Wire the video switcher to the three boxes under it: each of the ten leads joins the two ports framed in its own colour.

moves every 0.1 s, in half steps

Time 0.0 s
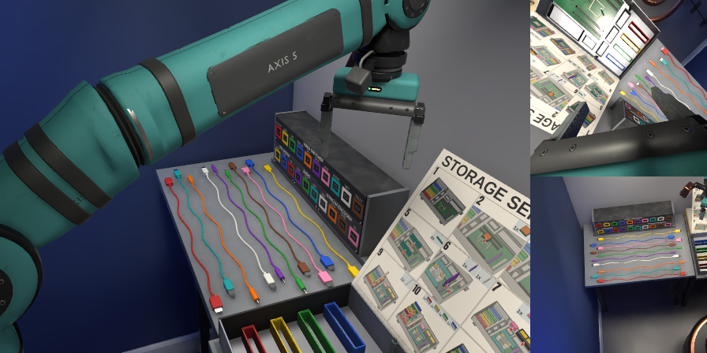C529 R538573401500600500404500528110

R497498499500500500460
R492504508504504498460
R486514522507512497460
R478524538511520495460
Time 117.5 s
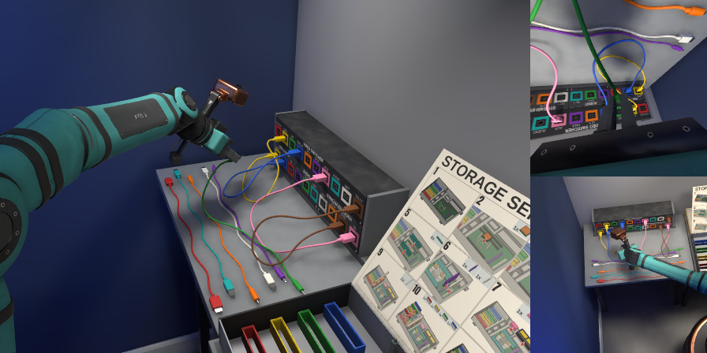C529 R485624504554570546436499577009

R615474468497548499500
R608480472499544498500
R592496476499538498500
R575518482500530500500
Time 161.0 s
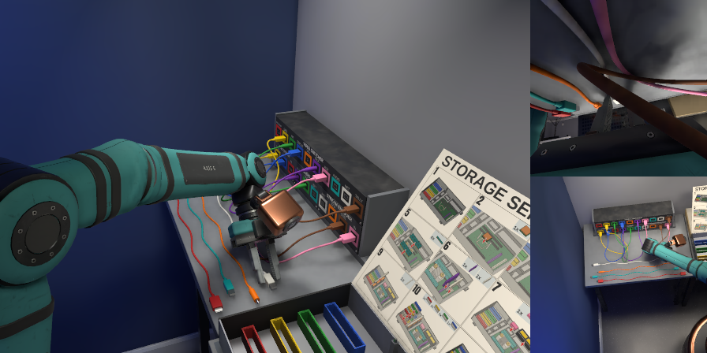C529 R505656426526571434593500537023

hold
hold
hold
R494492496500496500500
R482476493500490500500
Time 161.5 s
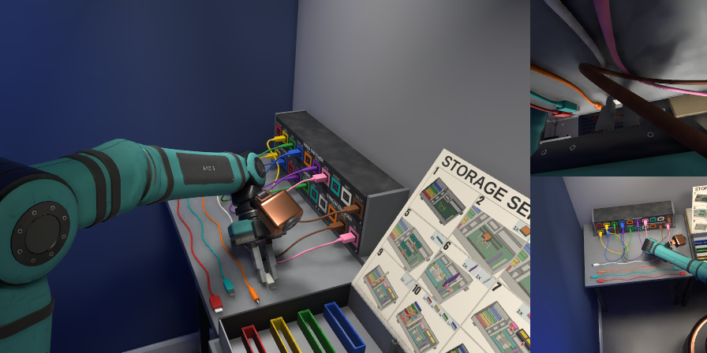C529 R505656426526571434593500537014

R467458490500482500500
R457442493502472499500
R453436499502464499500
R451438509500458500500
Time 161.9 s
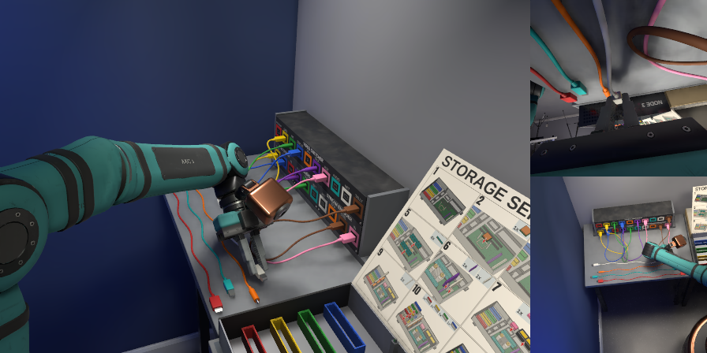C529 R498648425536571439587500550014

R456440515500456500500
R462444523500454500500
R472446530500454500500
R481448537502454499500
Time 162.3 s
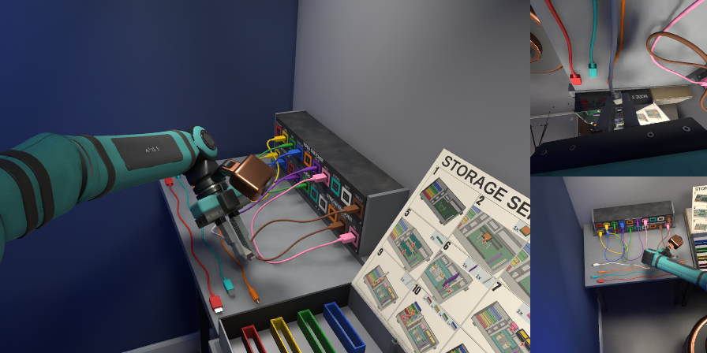C529 R492639429551571450570500571014

R491450543502454499500
R502450549502452499500
R509452555500452500500
R518454560500452500500
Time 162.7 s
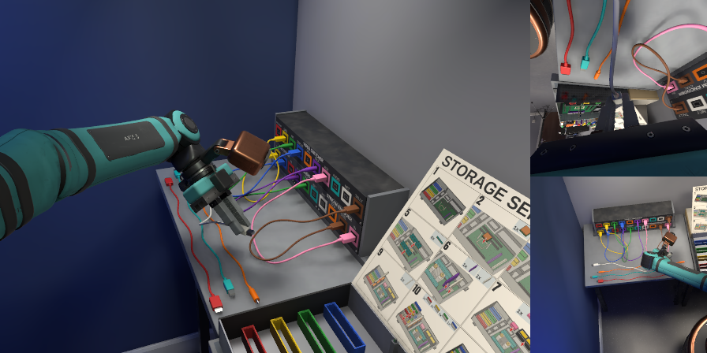C529 R491631437562571466548500588014

R523456562502452499500
R530458561502452499500
R538462562502452499500
R549466561502454499500
